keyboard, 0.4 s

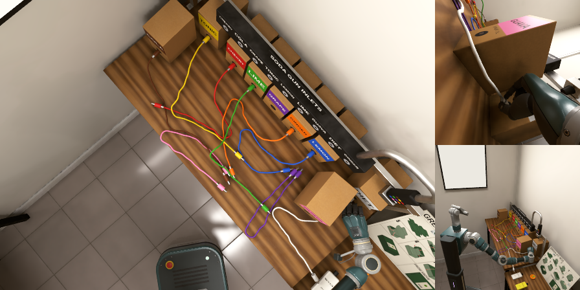R 523 1282 -120, 23 64 73, -58 -51 63, 2, tips 21 35 124, 16 61 125, 7 43 73, -10 40 65, -21 40 59. Base. Camera 1338, 1 100 9, 100 -1 0

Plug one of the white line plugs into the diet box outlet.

> d6 w6 x2 thumb 0 0 -1 index 0 -2 -1 ring 0 1 -2 little -1 0 -1
